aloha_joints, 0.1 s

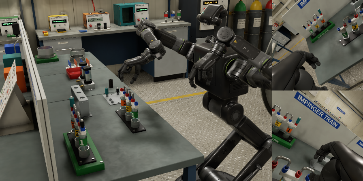R joints 125 25 -106 113 54 -80 102, 534 -44 209, 39 2 -92, 91 -12 39, 37, tips 15 21 124, 24 72 125, 6 72 125, -10 41 65, -22 40 58. L joints 134 77 -79 136 100 -99 60, 308 275 256, 0 0 -100, -100 0 0, 56, tips 15 -11 125, 24 -82 125, 7 -82 125, -10 -40 66, -21 -39 60. Torso joints 253. Base. Camera 1013 1321 706, -34 -87 -36, -93 37 -3
[2.337, 1.340, -1.383, 2.379, 1.747, -1.726, 1.052, 0.58, 0.015, -0.011, 0.125, 0.024, -0.082, 0.125, 0.007, -0.082, 0.125, -0.010, -0.040, 0.066, -0.021, -0.039, 0.060, 2.175, 0.436, -1.843, 1.968, 0.939, -1.397, 1.785, 0.38, 0.015, 0.021, 0.124, 0.024, 0.072, 0.125, 0.006, 0.072, 0.125, -0.010, 0.041, 0.065, -0.022, 0.040, 0.058, 0.253, 0.000, 0.000, 0.000]

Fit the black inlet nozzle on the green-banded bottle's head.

[2.339, 1.337, -1.382, 2.378, 1.749, -1.728, 1.053, 0.59, 0.015, -0.011, 0.125, 0.024, -0.083, 0.125, 0.007, -0.082, 0.125, -0.010, -0.040, 0.065, -0.021, -0.039, 0.060, 2.205, 0.534, -1.845, 1.986, 1.017, -1.348, 1.685, 0.38, 0.015, 0.020, 0.124, 0.024, 0.073, 0.125, 0.006, 0.073, 0.125, -0.010, 0.041, 0.065, -0.022, 0.040, 0.058, 0.253, 0.000, 0.000, 0.000]
